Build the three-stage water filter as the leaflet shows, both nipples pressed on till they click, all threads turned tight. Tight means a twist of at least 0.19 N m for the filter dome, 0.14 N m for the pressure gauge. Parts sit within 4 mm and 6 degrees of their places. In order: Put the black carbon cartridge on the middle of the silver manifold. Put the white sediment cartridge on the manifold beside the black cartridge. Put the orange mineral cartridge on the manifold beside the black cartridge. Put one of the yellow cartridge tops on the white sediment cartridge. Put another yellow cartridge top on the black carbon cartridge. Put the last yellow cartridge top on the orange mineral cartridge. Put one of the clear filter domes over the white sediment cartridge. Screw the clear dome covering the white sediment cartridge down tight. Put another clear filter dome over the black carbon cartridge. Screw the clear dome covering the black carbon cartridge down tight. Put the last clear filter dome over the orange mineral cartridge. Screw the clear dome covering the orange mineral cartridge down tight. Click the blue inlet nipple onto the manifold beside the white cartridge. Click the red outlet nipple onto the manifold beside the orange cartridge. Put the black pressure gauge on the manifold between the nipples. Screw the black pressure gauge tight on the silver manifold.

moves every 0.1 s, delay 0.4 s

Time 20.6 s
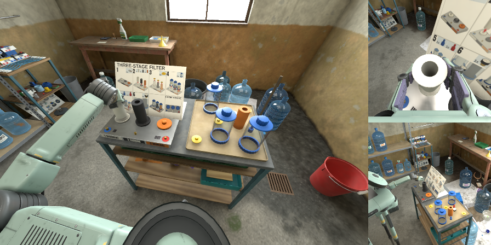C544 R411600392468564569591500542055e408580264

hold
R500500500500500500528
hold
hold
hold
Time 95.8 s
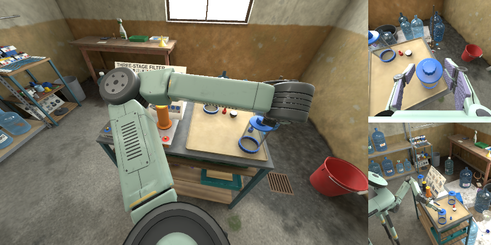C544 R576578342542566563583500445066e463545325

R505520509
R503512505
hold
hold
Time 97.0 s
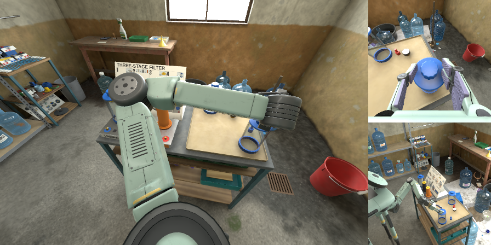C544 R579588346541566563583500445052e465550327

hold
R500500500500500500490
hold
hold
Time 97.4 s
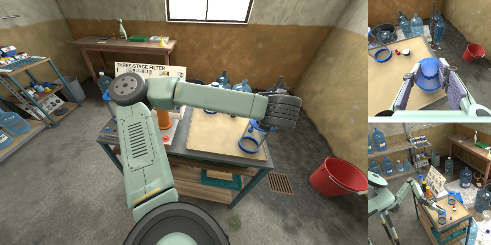C544 R579588346541566563583500445040e465550327

hold
hold
R498486500500499500500
R495470501500498500500
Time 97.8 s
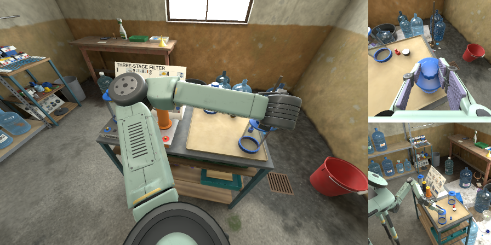C544 R579588346541566563583500445040e465550327

R487455504499496500500
R478449506499495500500e489492492
R467452509499493501500e484502494
R459460511498492501500
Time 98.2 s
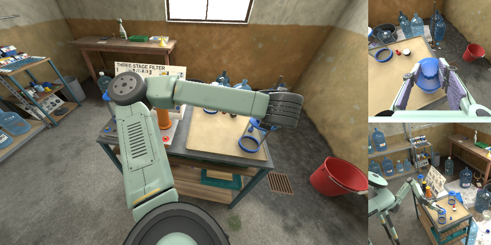C544 R578585346541566563584500445040e465549327

R451469514498491500500
R447474515499491500500
R444480515499491501500
R444483515499491501500
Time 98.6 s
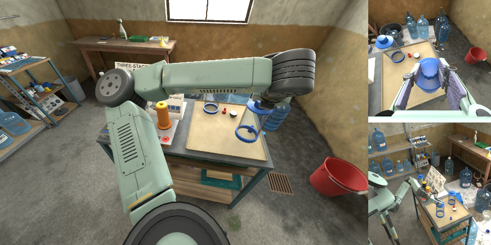C544 R568566349535568564588500452040e461545324

R444484515499490501500
R444484515499490501500e470500473
R444483515499490501500
R443483515500490500500
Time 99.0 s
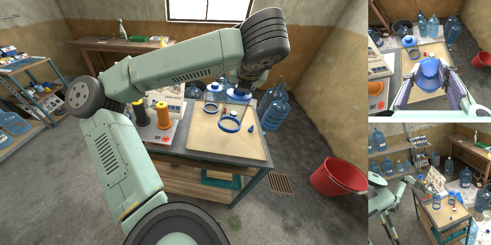C544 R546556355527570566593500463040e448546316

R443484515500491500500
R443483516500491501500
R444483515500491501500
R444483514501490501500
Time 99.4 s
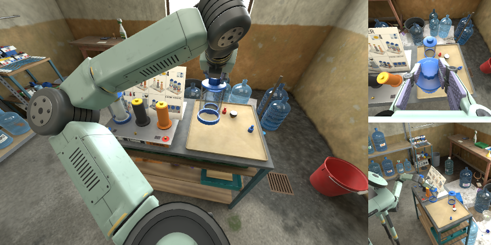C544 R527550360518571568597500474040e435547306

R442483515501490500500e486505482
R444483515501491500500
R445484515501491500500
R444483514502490501500
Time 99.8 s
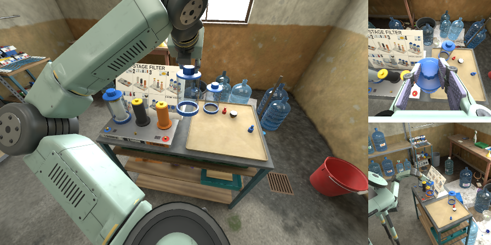C544 R501543367508572569599500488040e427548296

R445485514502490501500
R444488515502491500500
R443498515503490500500e491510488
R445511514503490500500
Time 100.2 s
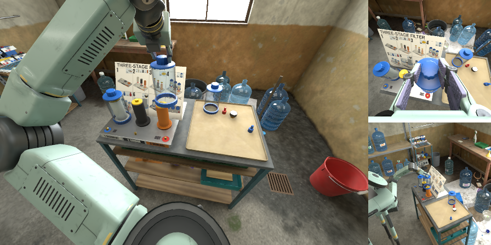C544 R477537373499571570600500501040e422550289

R457530511503491501500
R469544508502493500500
R484553504502495500500
R493558502501496500500
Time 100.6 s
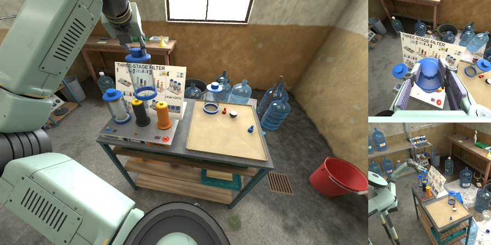C544 R454534379489569572599501514040e419550284

R499559500500497500500
R500553499500498500500
R500542499500498500500
R500530499
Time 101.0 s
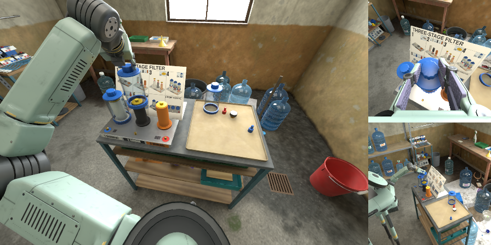C544 R443552383482566573597500524040e413562278

R501516499
Re499507502
hold
hold
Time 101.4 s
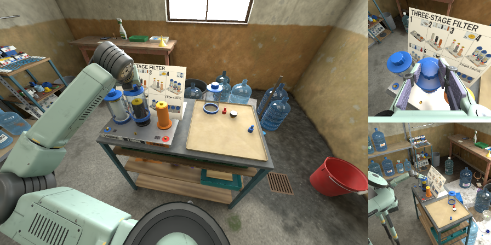C544 R443573382479566573596501527040e411576274

R500503500501500500500
R500507500
R500509500
R499507500
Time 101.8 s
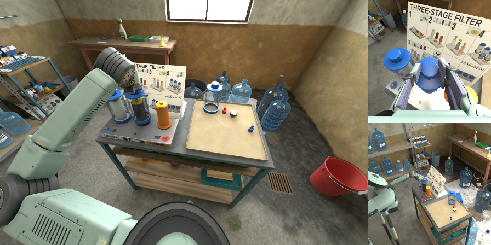C544 R443574382479566572596500527040e411579273

R500504499
R500502499
hold
hold
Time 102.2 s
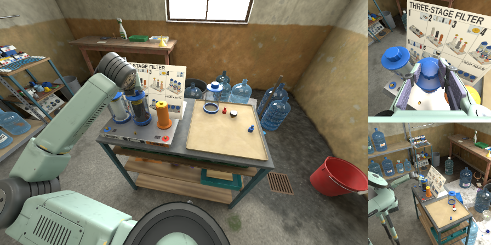C544 R443577382479565573596500527040e410580273

R500501500500500500511
hold
hold
hold
R500500501497498498500
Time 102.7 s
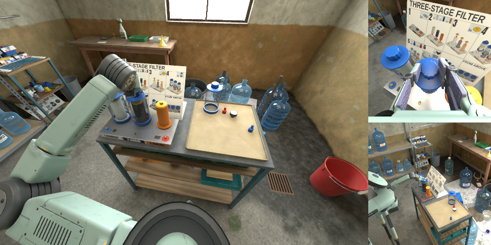C544 R443578382479565573596500527040e410581273

R499499502491494496500
R499499504486491495500
R500499504484490494500
R500500503484489493500
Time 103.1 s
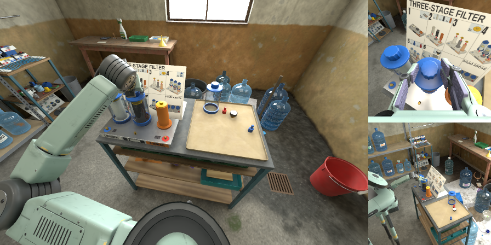C544 R443578382479566573596500527051e410581273

R500500502484489493500e512470522
R500501502484489493500e512461515
R499502501485489492500e513457512
R499502501485489491500e514463510
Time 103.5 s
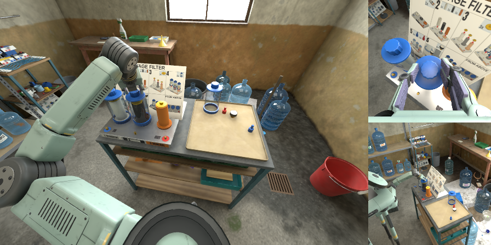C544 R442578384477578559593499537051e413573281

R499502500486490490500e515471514
R500502500486490490500e516477515
R500503500487489489500
R500502501487489489500
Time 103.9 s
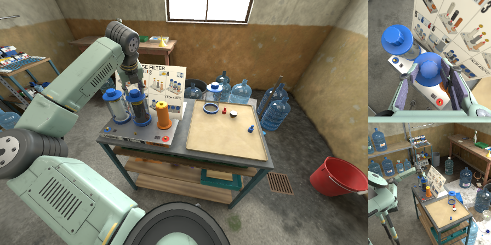C544 R442580384480592533585500553051e418560288

R500504500487490489500e514498518
R500503500490487491500e513490512
R500501500496481495500
R500499500500472499500
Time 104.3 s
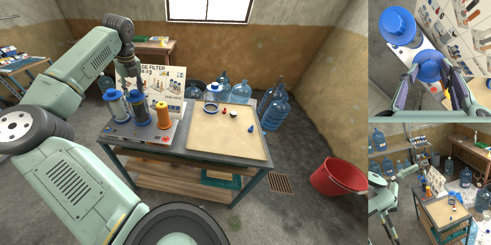C544 R442580385491599512576499565051e425550294

R500500500500461500500
R500501500500453500500
R500500500500451500500
R500500500500451500500
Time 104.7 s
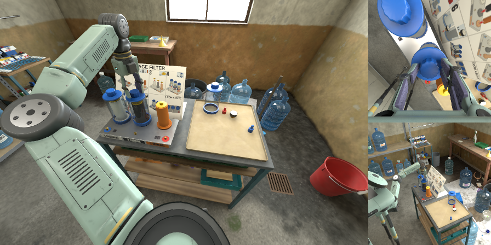C544 R442581385500600500559500581051e429548299

R500500500500449500500
R499500500500449500500
R500499500500450500500
R500500500500456500500
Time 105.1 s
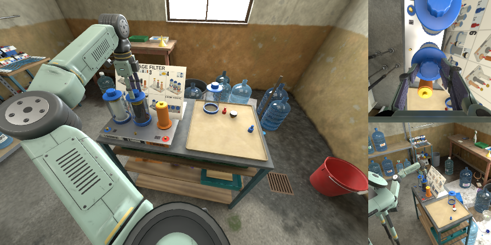C544 R442581385500600500499500600051e430546299

R500500500500465500500
R500500500500483500485
R500500500500506500500
R500501500500529500500
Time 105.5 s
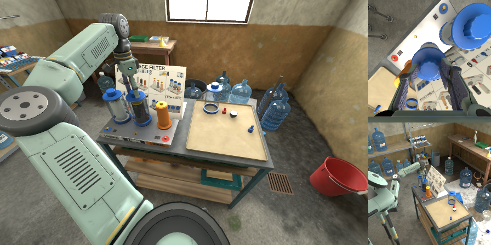C544 R442581385500600500434500575051e431543298

R500500500500546500500
R499500500500554500500
R499500500500557500500
R499500500500557500493
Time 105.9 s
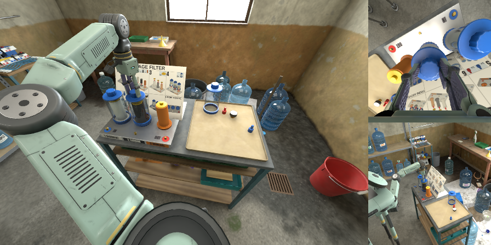C544 R442581385500600500421500562046e431541298

R499500500500558500500
R499500501500557500504
R499501501500556500500
R499501501500558500500
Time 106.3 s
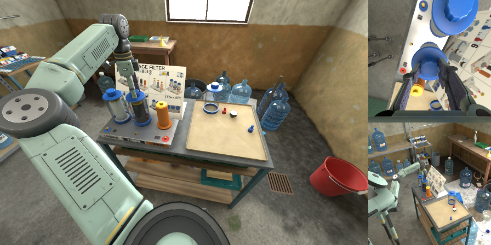C544 R442581385500600500490500600041e430544298

R499501501500557500500
R499501501500558500500
R500501501500557500500
R500501501500556500500e500500499
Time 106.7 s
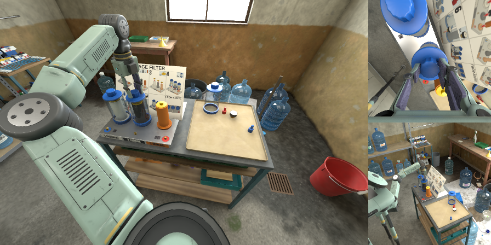C544 R442581384500600500565500576040e429547299

R500501501500556500500
R500501501501557500500
R500501501501559500500
R500501501500557501500
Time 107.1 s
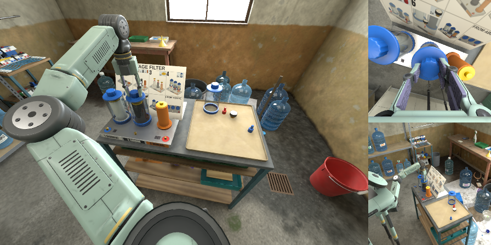C544 R442581384500600500600500505040e429549300

R500501501500558501500e501497499
R500501501501556501500e501491498
R500501501501557500500
R500501501501557500500
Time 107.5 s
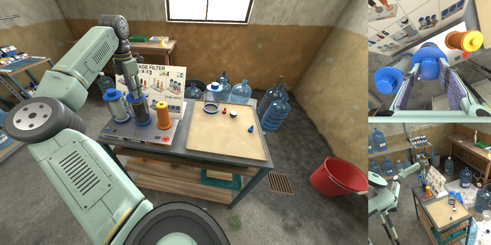C544 R442582384500600500572500431040e429550300

R501501501501557500500
R501501500501558500500
R501501500501557500500e499495497
R500501500501557500500
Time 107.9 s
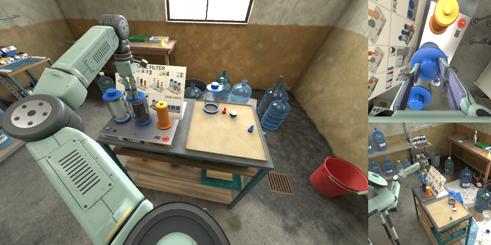C544 R442582385500600500501500400040e429548300

R500501500501558500500
R500501500500551500500
R500501500500541500500
R500501500500526500500
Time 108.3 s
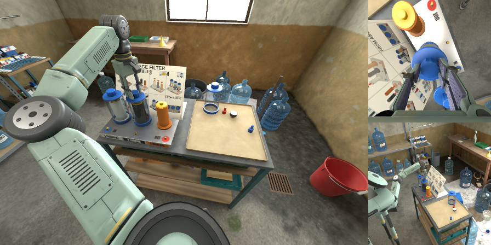C544 R442582385500600500428500430040e429549300

R500501500500512500500
hold
hold
R500501500500489500510
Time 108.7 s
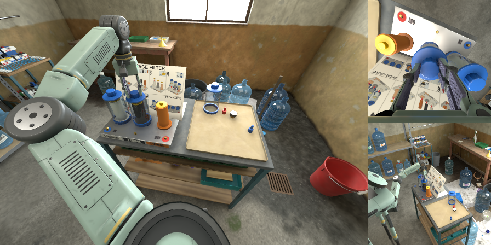C544 R442582385500600500401500488040e429550300

R500501500500475500500
R500500500500460500500
R500499500500449500500
R500499500501444500500
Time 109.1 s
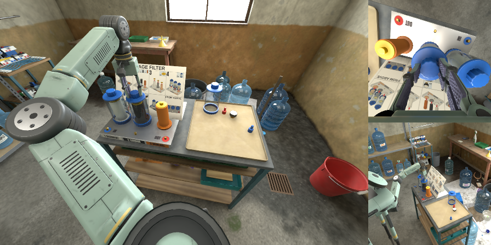C544 R442582385500600500400500493040e429550300

R500500500501442500500
R500500500500442499500
R500500500500442499500
R499500500500441500500
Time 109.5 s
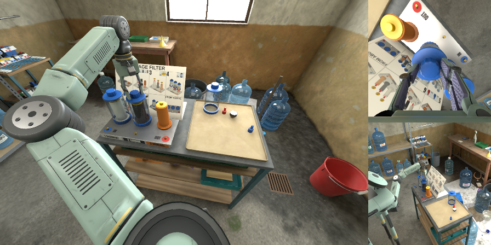C544 R442582385500600500421500438051e429549300

R500500500500441500500
R500500500500442500500
R500500500500441500500
R500499500500443500500e503490496
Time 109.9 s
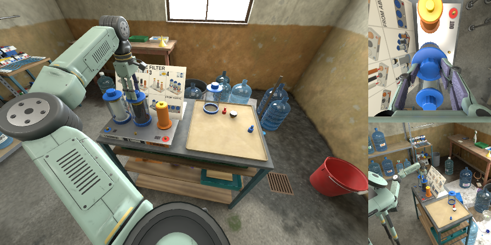C544 R442582385500600500491500400051e429547299

R500500500501442500500
R500500500500442500500
R500500500500443499500
R500500500500443499500
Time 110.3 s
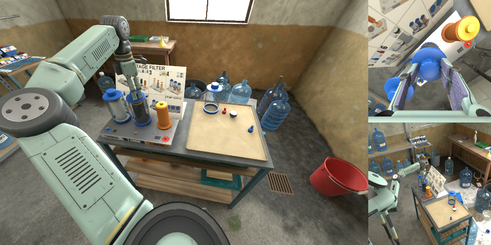C544 R442582385500600500567500426051e430544298

R500500500500442500500
R500500500500442500500e500499498
R500500500500442500500
R499500500500442500500e501498500
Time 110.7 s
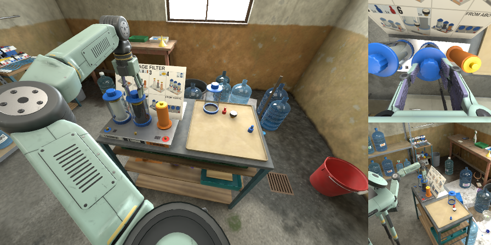C544 R442582385500600500600500498051e431540297

R500499500500441500500e499502499
R500500500500441500500
R500501500500441500500e499502500
R500500500500441500500e499501500
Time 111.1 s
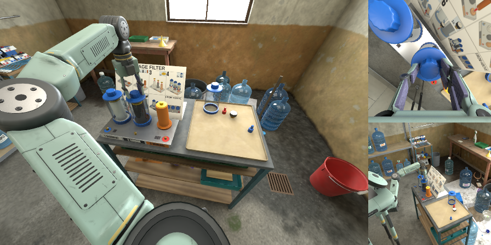C544 R442582385500600500577500563051e432538296

R501500500500441500500
R500500500500442500500
R500500500500445500500
R500499500500453499500
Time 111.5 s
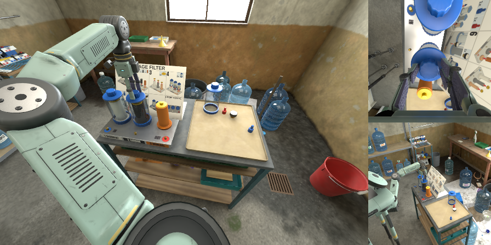C544 R442582385500600500496500600051e432538296

R500500500500468499486
R500500500500493500500
R500500500500517500500
R500500500500538500500
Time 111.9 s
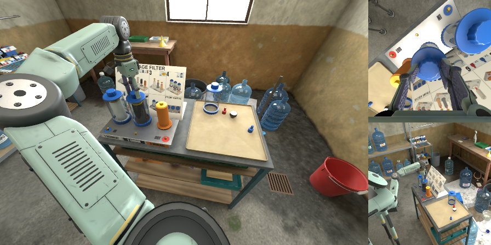C544 R442582385500600500425500567051e433536296

R499501500500551500492
R499501500500558500500
R499501500501559500500
R499501500501560500504
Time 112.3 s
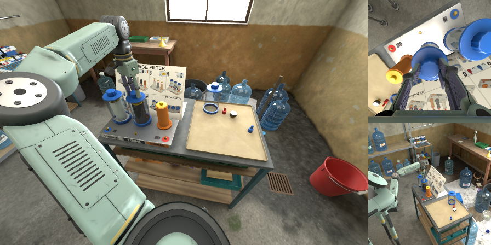C544 R442582385500600500425500566041e433535296

R499501501501559500500
R499501501501558500500
R499501501501558500500
R499501501501559500500
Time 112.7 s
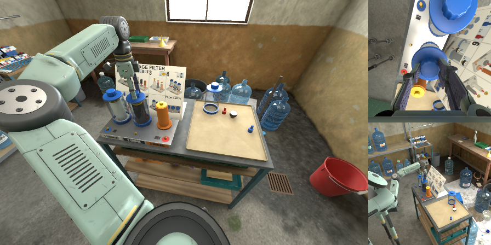C544 R442582384500600500496500600040e432539297

R499501501501560500500
R499501501501559500500
R500501501501559500500
R500501501501560500500
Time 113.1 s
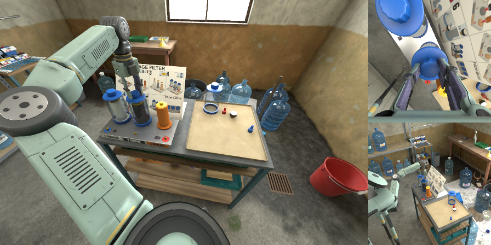C544 R442583384500600500570500571040e430542298

R500501501500558500500
R500501501500560500500
R500501501500558500500
R500501501500559500500
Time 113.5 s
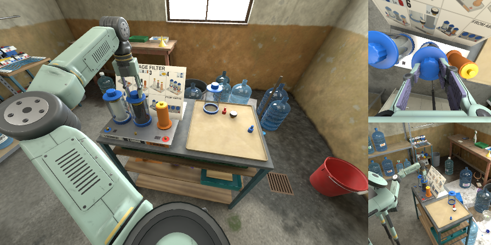C544 R442583384500600500600500496040e429546298

R500501501500558500500
R501501501500560500500e500502500
R501501501500558500500e501497499
R501501501500559500500
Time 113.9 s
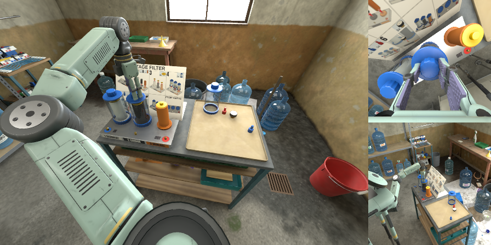C544 R442583384500600500565500424040e429548299

R501501500500559500500
R501501500500559500500
R501501500500560500500
R500501500500558500500e500496497
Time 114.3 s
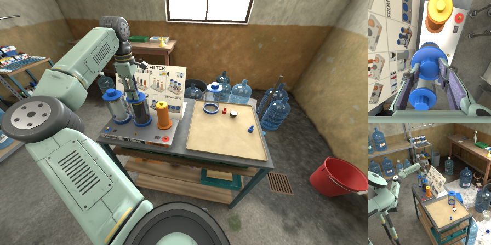C544 R442583385500600500498500400040e429549299

R500501500500557500500
R500501500500547500500
R500501500500535500500
R500501500500519500500
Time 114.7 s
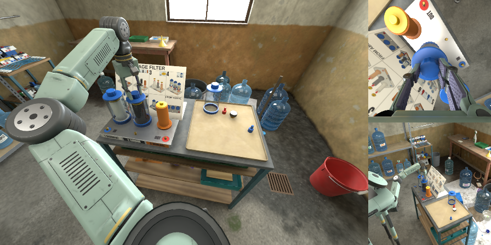C544 R442583385500600500424500435040e429550300

R500501500500508500500
hold
hold
R500501500500489500511
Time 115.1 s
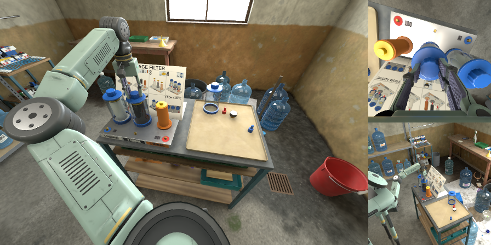C544 R442583385500600500400500500040e429550300

R500501500500476500500
R500501500500461500500
R500499500500450500500
R499499500500446500500
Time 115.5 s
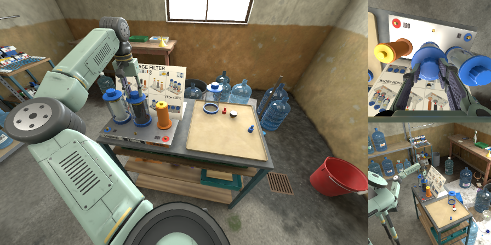C544 R442583385500600500400500503040e429550300

R499499500500445500500
R500500500500445500500
R500500500500445500500
R500500500500444500500
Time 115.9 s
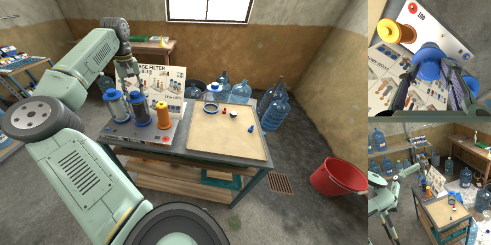C544 R442583385500600500411500455051e429549299

R500500499500444500500
R500500500501443500500e502489496
R500500500501444500500
R500500500500444500500
